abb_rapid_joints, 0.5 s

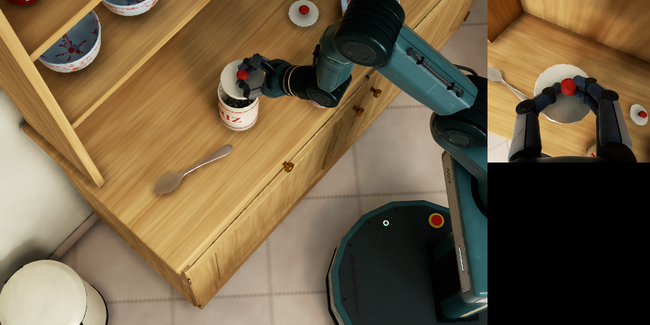R joints 49 -22 49 130 5 -51 76, 516 -308 1080, 67 -42 -62, -39 -90 19, 12, tips 0 -15 121, 10 12 123, -10 11 122. Torso joints 901. Camera 548 343 2408, -2 -33 -94, -100 5 0
MoveAbsJ [49.0,-22.1,49.2,129.8,5.2,-51.0,76.0], vmax, fine, tool0;
g_MoveTo 12.5;
Set_thumb [0.0,-15.0,121.5];
Set_index [9.7,12.5,123.2];
Set_middle [-9.7,11.2,122.3];
Set_torso [900.7];

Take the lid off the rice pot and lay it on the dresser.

MoveAbsJ [48.9,-22.1,49.3,129.8,5.3,-51.0,76.0], vmax, fine, tool0;
g_MoveTo 0.2;
Set_thumb [0.0,1.8,113.6];
Set_index [9.7,-2.5,117.2];
Set_middle [-9.7,1.2,118.3];
